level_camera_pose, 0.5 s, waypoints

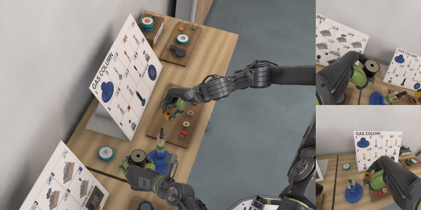R 83 1192 910, -37 89 -27, -59 -1 80, 10, tips 15 29 124, 15 63 125, 7 45 62, -10 43 56, -22 41 51. L -16 1190 721, -8 53 84, 100 1 9, 40, tips 15 -18 124, 23 -71 125, 5 -74 125, -10 -43 56, -22 -42 51. Base. Camera 1427, 3 78 62, 100 -4 0
R521798477463589473441499580010t500500500i500500500m500500500r500500500l500500500 L496798430492553584600501509040t500500500i500500500m500500500r500500500l500500500 B500500500

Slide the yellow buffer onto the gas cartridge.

R516791465467589468429499570000t501511497i502489496m500500501 L496797430492553584600501509025t504472492i499513497m500515495 B501500500
